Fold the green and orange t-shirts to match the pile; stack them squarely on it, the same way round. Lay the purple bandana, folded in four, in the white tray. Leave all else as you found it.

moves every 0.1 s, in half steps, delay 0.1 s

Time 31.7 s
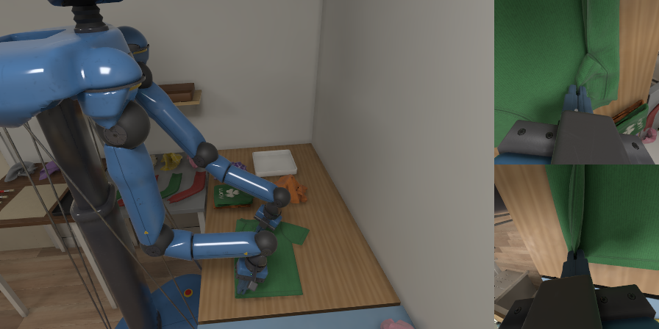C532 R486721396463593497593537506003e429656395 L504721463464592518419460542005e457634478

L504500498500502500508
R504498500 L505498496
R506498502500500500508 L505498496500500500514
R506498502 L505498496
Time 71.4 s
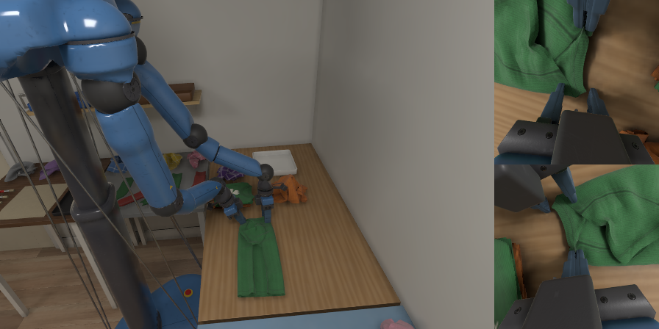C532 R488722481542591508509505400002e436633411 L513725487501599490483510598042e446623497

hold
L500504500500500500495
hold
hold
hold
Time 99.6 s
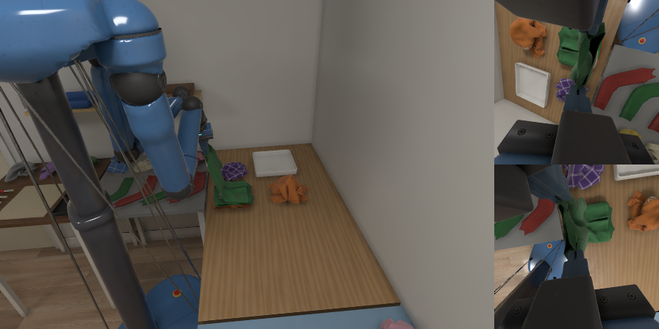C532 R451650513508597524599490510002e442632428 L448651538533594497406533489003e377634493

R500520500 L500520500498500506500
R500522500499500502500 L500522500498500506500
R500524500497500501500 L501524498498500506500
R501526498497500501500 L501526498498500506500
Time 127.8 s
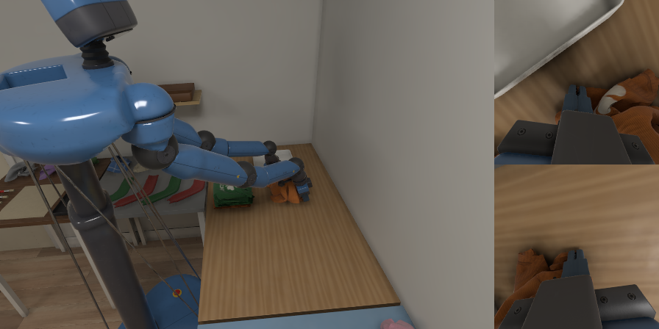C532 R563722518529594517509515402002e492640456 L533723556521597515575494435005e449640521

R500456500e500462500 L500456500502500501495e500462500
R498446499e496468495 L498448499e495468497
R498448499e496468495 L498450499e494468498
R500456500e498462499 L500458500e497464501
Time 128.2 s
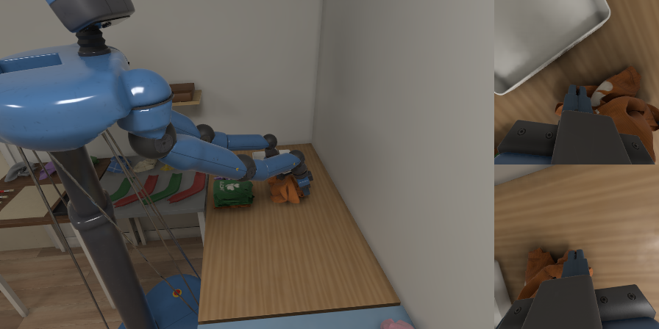C532 R563712518529594517509515402002e491633455 L533712556521597516575494435004e449632521

R500464500e502460501 L500464500e500462500
R500464500e500462500 L500462500e499462502
R498464499e500460500 L500462500e499462502
R498462499e500460500 L498460499e499462502
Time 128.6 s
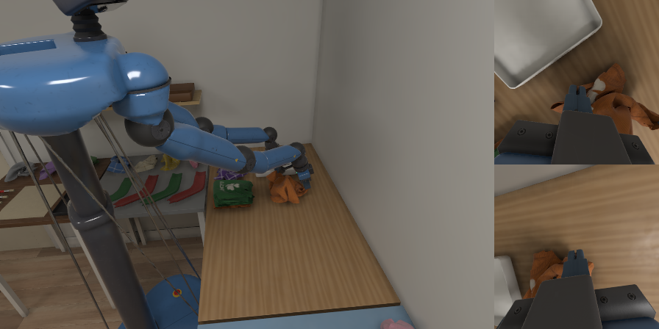C532 R563704518529594517509515402002e491627455 L533705556521597516575494435003e449626521

R498460499e500460500 L498462499e500460500
R500460500e500460500 L500460500e500460500
R500462500e500460500 L500462500e500462500
R500462500e500460500 L500462500e499462502
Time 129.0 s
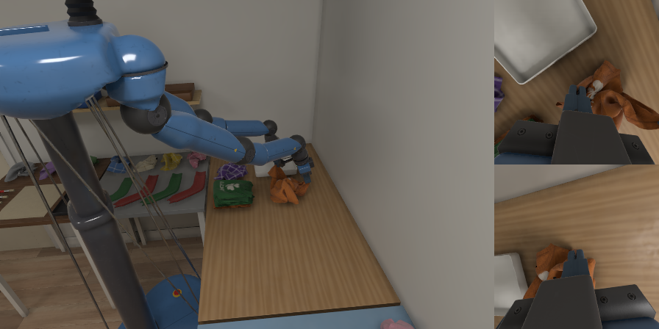C532 R563695518529594517509515402002e491616455 L533695556521597516575494435003e449615521

R498462499e500460500 L500462500e499462502
R498462499e500460500 L500462500e500460500
R498460499e500460500 L500462500e500460500
R500460500e500460500 L500460500e497462501
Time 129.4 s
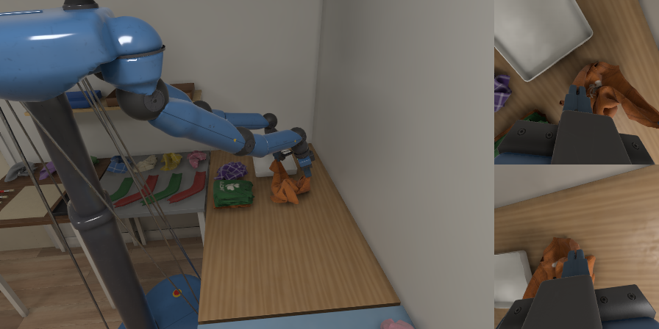C532 R563686518529594517509515402002e491607455 L533687556521597516575494435003e449606521

R500462500e500460500 L500460500e497464501
R500464500e502460501 L500464500e500462500
R500470500e503458502 L500470500e502458501
R498478499e504458505 L500478500e505460503
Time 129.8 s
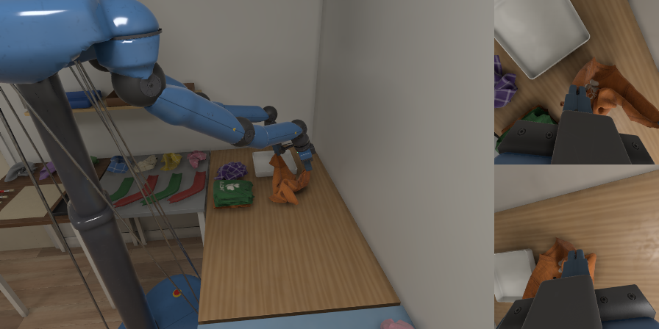C532 R563678518529594517509515402002e491598455 L533679556521597516575494435003e449597521

Re503476502 Le502478501
hold
hold
hold
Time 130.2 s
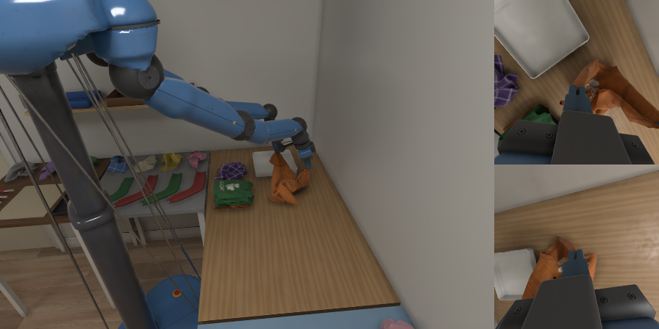C532 R563677518529594517509515402002e492595456 L533678556521596516575494435003e450594521

R500498500
hold
hold
hold
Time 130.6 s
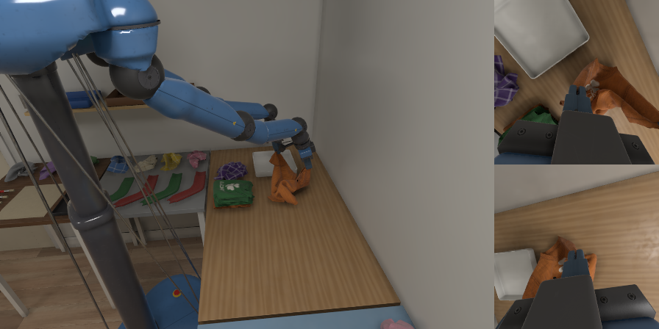C532 R563677518529594517509515402002e492596456 L533678556521597516575495435003e450594521

hold
hold
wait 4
R501484484499500497500 L502482497499504497500
R500468467500500496500 L506468494499508494500
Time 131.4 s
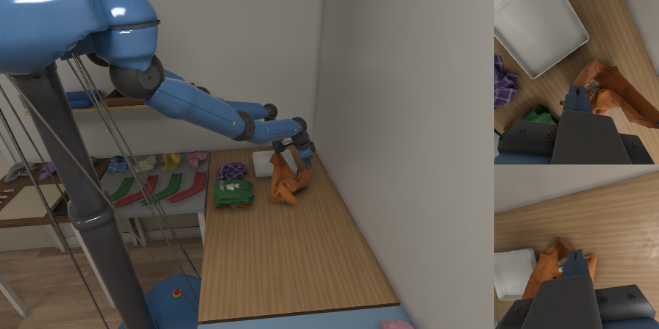C532 R563677518529594517509515402002e490598454 L533677556521597516575494434003e449596521

R497462456500500496500 L507462493499510494500
R496456450502500494500 L506456490502512494500
R496456446500500493500 L506452490502512494500
R495456447500500493500 L509454489500512493500
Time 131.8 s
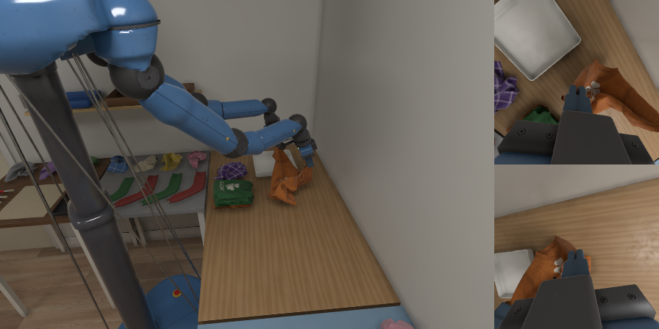C532 R563668508534592518510516402002e483611443 L535669554527595514569491428003e444601519

R497456448500500493500 L511456490499512494500
R497458448500502493500 L509458489499512494500
R497460448500502493500 L509456486500512493500
R496460446500500493500 L507458485500512493500
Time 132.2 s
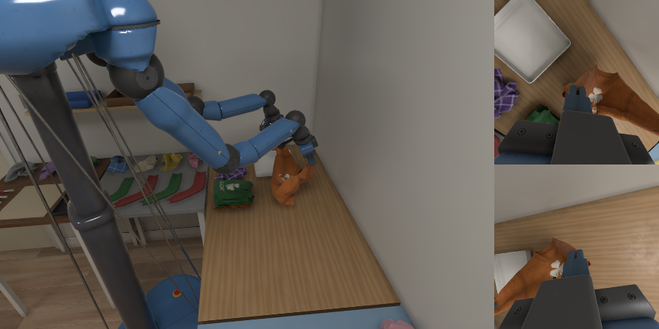C532 R562658496539590518510515402002e477617435 L537659552533594511562487423003e442604518

R495458445500500493500 L505458484500512493500
R494458446500500493500 L505458484500512493500
R494460446502500494500 L507460485499512494500
R495462447502500494500 L505462484499512494500
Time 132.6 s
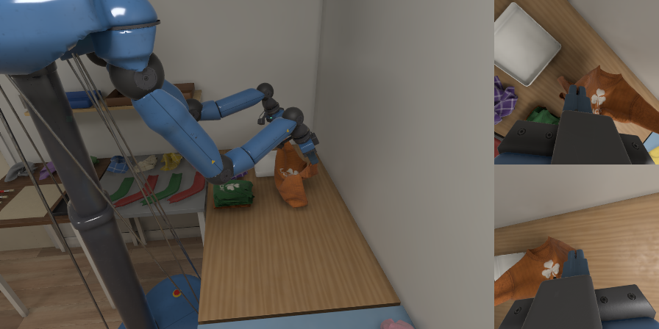C532 R562650486543588518511515402002e474621430 L538650549538592508555485418003e441605518

R495464447499502494500 L505462484500512493500
R494464446499502494500 L503464483500512493500
R492462445500500493500 L502462482500512493500
R490464441 L501462479502512494500
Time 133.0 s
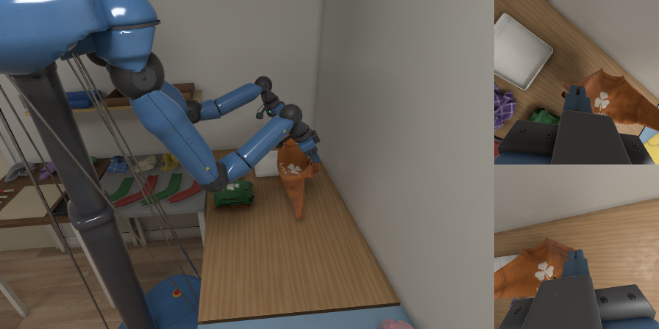C532 R560642474547586518511515402002e470623424 L539642546543590504546482413003e440606517

R487462438500500496500 L502462478503512495500
R488460433 L501460472503510495500
R486462429499500497500 L500460469502510494500
R485460427500500496500 L500460469502512494500
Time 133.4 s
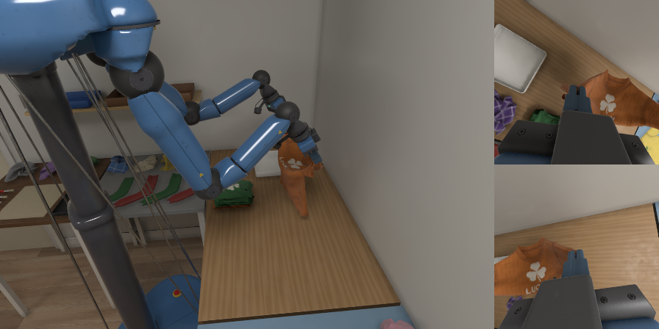C532 R558633458551584519512515402002e466626418 L540633540548588502537482409003e440607515

R482460424 L499460468503512495500
R480460423499502497500 L498460466503510495500
R480460423499502497500 L499460464503510492500
R482462424500500496500 L497462463503510492500
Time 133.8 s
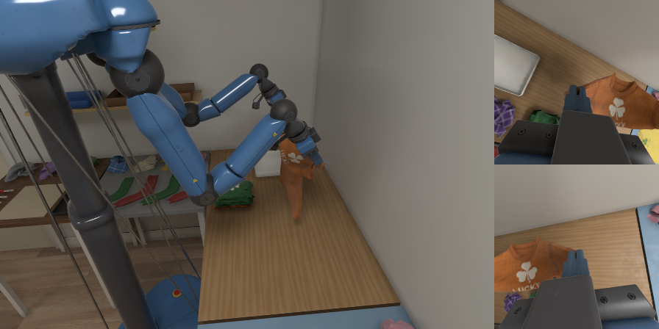C532 R554625443553583519512515402002e464627413 L540625533551586500530482406003e440607513

R482462424 L497464463503510495500
R480464426499500497500 L499464464503512495500
R483466430500500496500 L500464467503512495500
R483468437 L499468468503510495500
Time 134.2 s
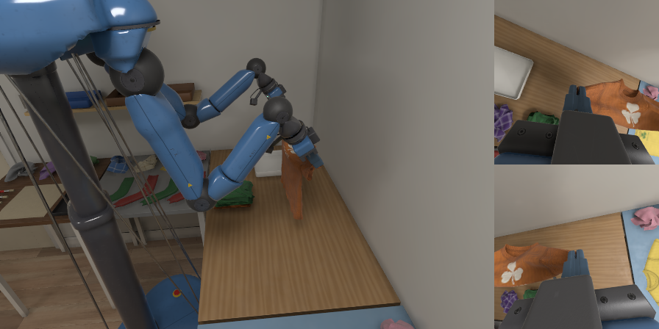C532 R550615424555581520513515402002e464627407 L540616524555583497520483403003e440608510

R484470443499502497500 L498470470502510494500
R485474448499502497500 L498474473502512494500
R487478454500500496500 L499478476503512495500
R491482461 L498482480503510495500
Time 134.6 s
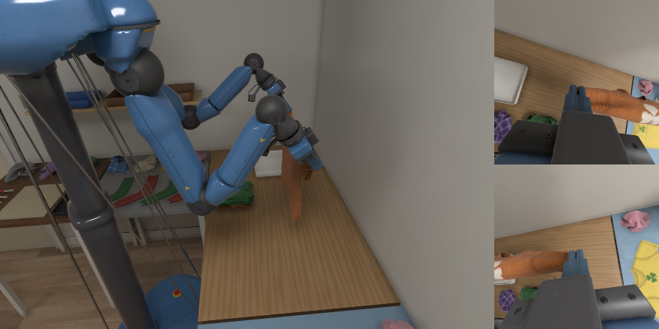C532 R547610413557580520512515402002e465627404 L539610518558581495513484402003e440608509

R492486471501500498500 L498484485503510492500
R496490481500500496500 L499490490503510492500
R498494489 L500494496503508495500
hold
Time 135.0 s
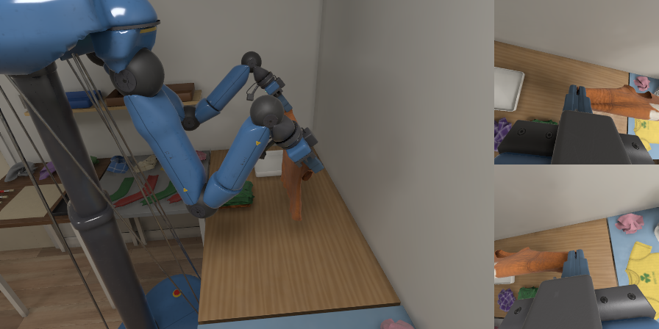C532 R545607406560578521513516402002e465627402 L539607515562578492504486401003e440609508

L500500500500502500500
L500500500
hold
hold
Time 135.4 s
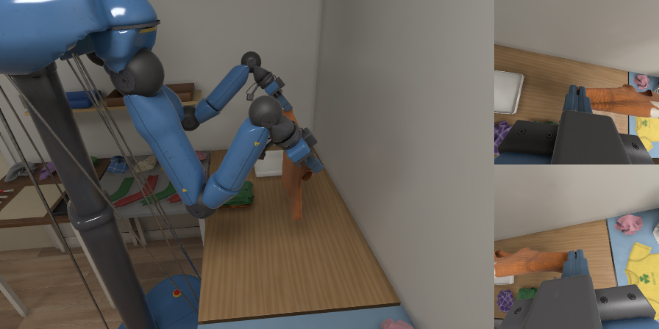C532 R545607406560577520513516402002e465627402 L539607514562578491502487401003e440609508

hold
hold
hold
hold
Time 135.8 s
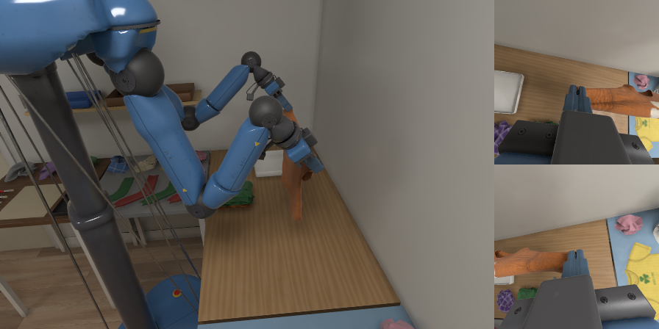C532 R545607406560577520513516402002e465627402 L539607514562578491502487401003e440609508

hold
hold
hold
B500500495
B499500484
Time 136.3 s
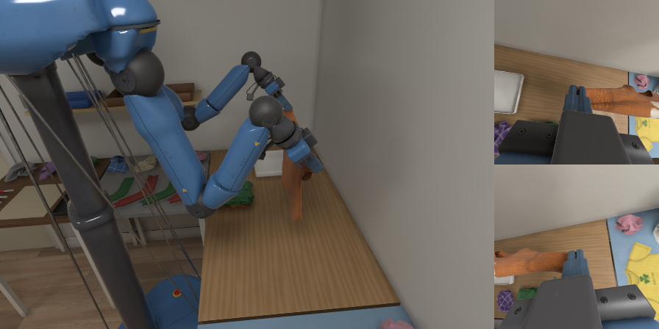C532 R545607406560577520513516402002e465627402 L539607514562578491502487401003e440609508

B499500468
B498500454
B498500443
B497500436
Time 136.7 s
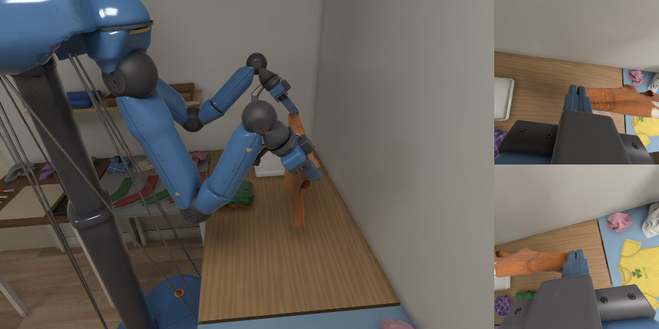C532 R540607389562578513502515401002e458627392 L546607498561578484491486401003e448609500

B497500432
B497500433
R497498501500502500500 B498500438
B498501448
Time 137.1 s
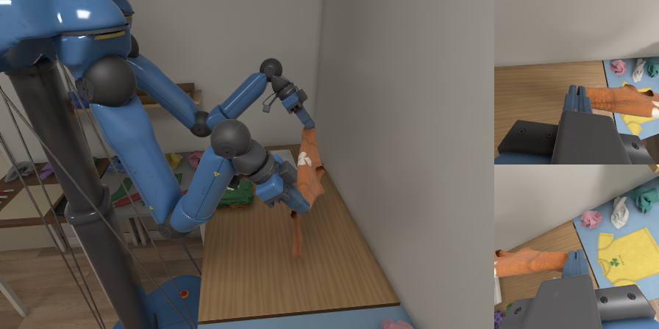C532 R527607362563577502484516402002e449627382 L553607468557578473473487404003e456609491

B498501460
B499500474
B500500489
hold
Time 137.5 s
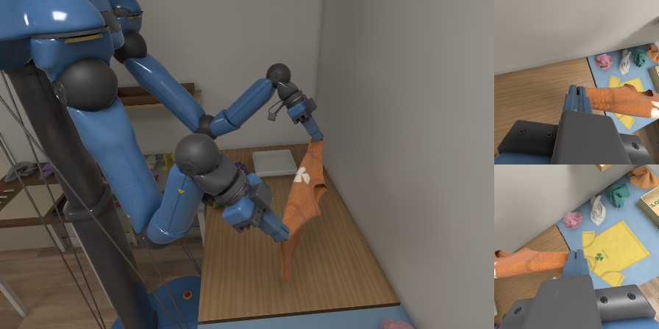C532 R514607345563577494471516406002e440627375 L554607446553578466461487409003e461609482

hold
hold
hold
hold
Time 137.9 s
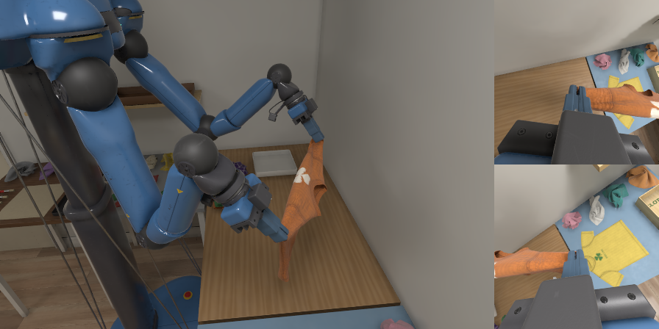C532 R515607346563578494471516406002e440627375 L555607447553578466461487409003e461609482

hold
hold
hold
hold
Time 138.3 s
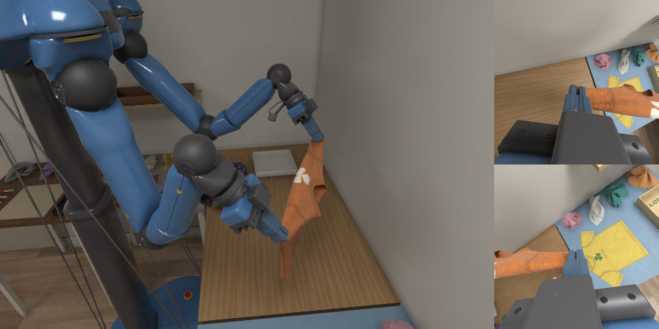C532 R515607346563577494471516406002e440627375 L555607447553578466461487409003e461609482

hold
hold
hold
hold
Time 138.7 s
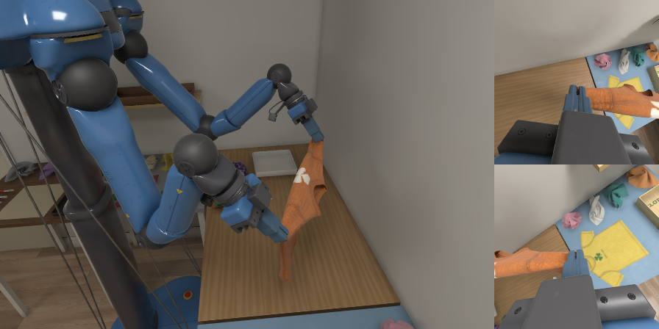C532 R515607346563577494471516406002e440627375 L555607447553578466461487409003e461609482

hold
R498514503500504504500 L507514500504502498500
R497530508500508507500 L516530501505506496500
R495534511500510507500 L518534502506506494500
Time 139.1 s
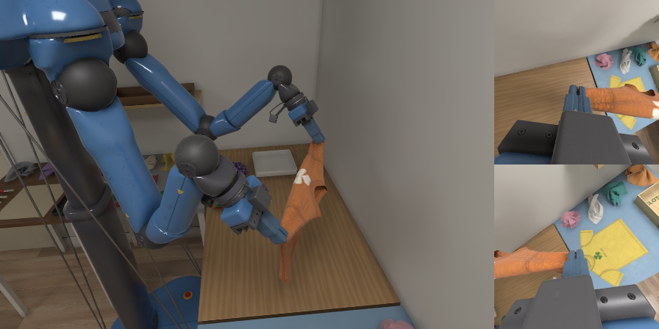C532 R515609346561579492469515406002e440627375 L556609446553578467460489409003e461609482

R493532512500510507500 L518532502506506494500
R493532512499510509500 L515532498506506494500
R493532512499510509500 L515530498506506494500
R493530512500510507500 L517528496506506494500
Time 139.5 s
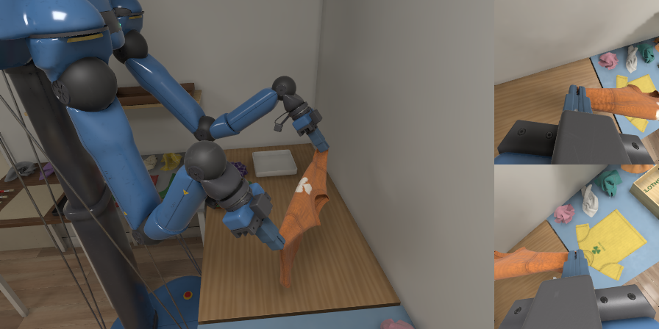C532 R513616349555582488461513409002e436629380 L560617447555577468456494411003e460610482

R493530512500508507500 L518528497506506494500
R491528514499508509500 L518528497506506494500
R490526515499510509500 L518528497506506494500
R489526517504512505500 L519526496507508493500
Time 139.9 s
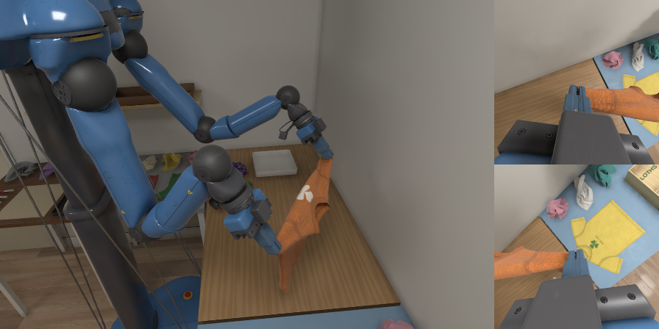C532 R511624352548586484453510412002e431630384 L564624446556576469451501413003e460610482

R487526518510512504500 L519524493508510491500
R481526519510512504500 L520524491509510489500
R477526521510512504500 L518526490509510489500
R474526522510512504500 L519526488508510491500
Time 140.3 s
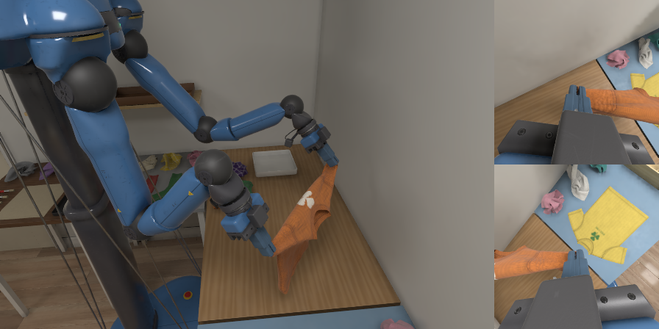C532 R508630356545588485445514418002e425630387 L569630444559574469445510417003e460609481

R473524523510512504500 L519524488508510491500
R473522523510514504500 L520522487510510492500
R473522523510514504500 L519520486510510492500
R475520524510512504500 L517518487509510489500
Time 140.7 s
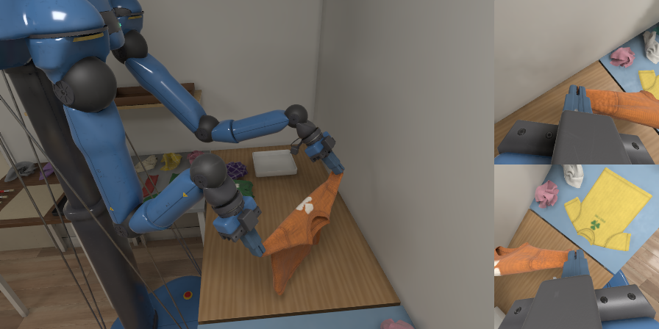C532 R502635362541590487436518425002e418631390 L574635441562573470439519423003e462608480

R478516524510512504500 L515516488509508489500
R478514524508512503500 L513514487508508491500
R480514525508512503500 L513514487510510492500
R481514526508512503500 L513514487510510492500
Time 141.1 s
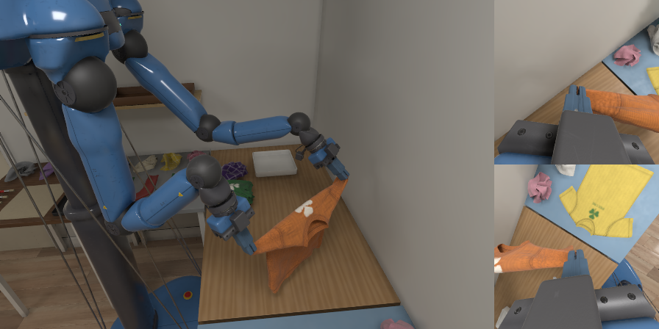C532 R497639367538592490429521433002e412630391 L577639438565570470436529429003e463606478

R482514524506512502500 L513512487510508492500
R482512524506512502500 L513512487510508492500
R481512526507512500500 L511512486508508491500
R481512526509512501500 L511510486508508491500
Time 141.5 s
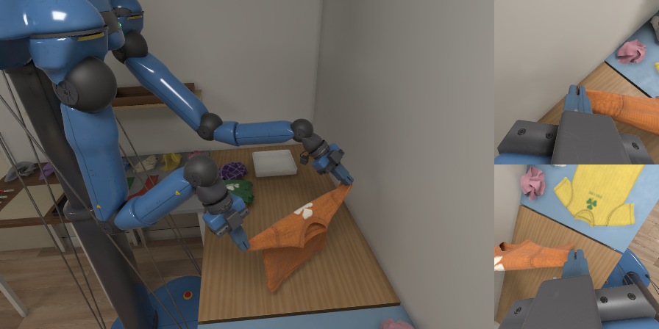C532 R494641372536593491424523440002e407630392 L580642435567569471434536434003e464605477

R481510526508512503500 L511508486510508492500
R483508527506512502500 L511508483510510492500
R485508528506512502500 L510508485509510494500
R485506528508512503500 L510506485509508494500
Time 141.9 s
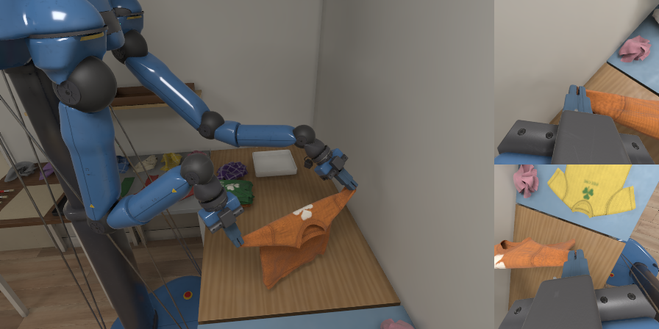C532 R490644378534594492418526448002e402629392 L582644432569567471432545442003e466602475

R486504526506512502500 L509504486510508492500
R490502515504508500500 L504502490
hold
hold
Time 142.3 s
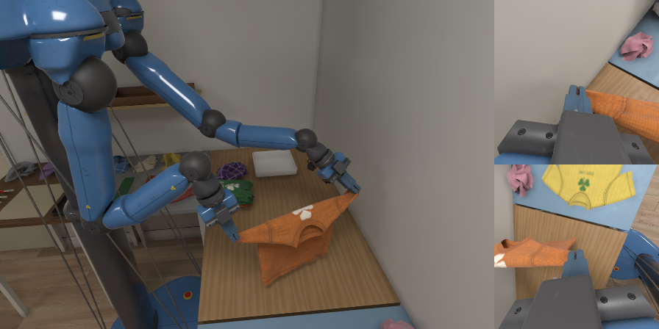C532 R487645382533594494415527455002e398628390 L584645429570566471431550447003e467600473

R500500500
hold
hold
hold
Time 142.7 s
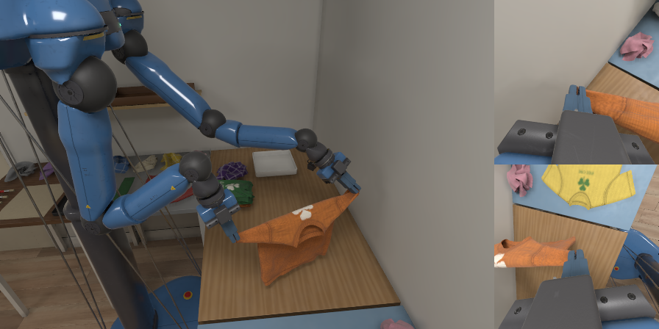C532 R488645382533594494415527455002e398628390 L584645429570566471431550447003e467600473

hold
hold
hold
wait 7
R502508497 L502508497
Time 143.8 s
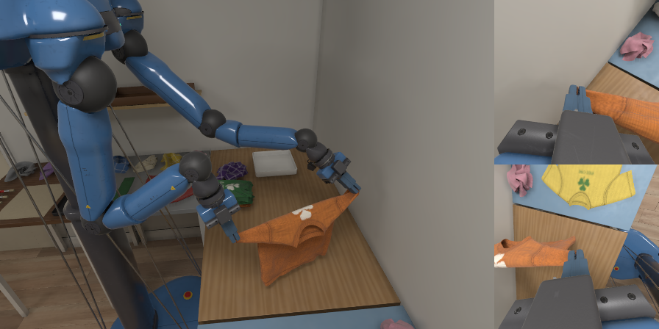C532 R488645382533594494415527455002e398628391 L584645429570566471431550447003e467600473

R503516492 L503516495
R502518494501500503500 L503518495
R500518500 L501518498
R495520508499500502500 L496520507
